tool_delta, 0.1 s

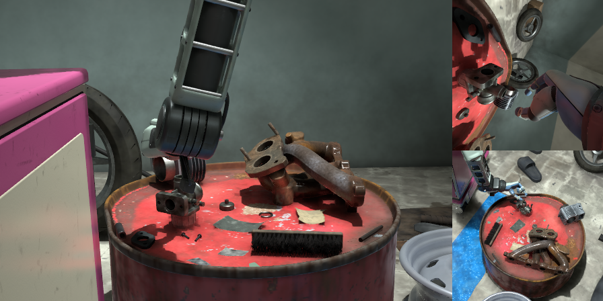R -96 260 988, 34 40 85, -93 1 36, 18, tips 13 18 105, 12 61 105, 5 36 62, -8 34 55, -18 33 50. Camera 678, -1 25 97, 100 3 0

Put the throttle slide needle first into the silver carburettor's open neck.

R476500478500515500499t500500500i500500500m500500500r500501499l501500499
